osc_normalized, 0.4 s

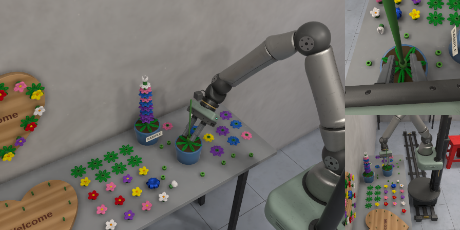R 446 294 108, -12 70 -71, 98 17 0, 26. Camera -311 879 1050, 62 -42 -66, -55 -83 1

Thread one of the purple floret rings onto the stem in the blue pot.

[-0.046, -0.371, 0.027, 0.001, -0.003, 0.083, -0.14]
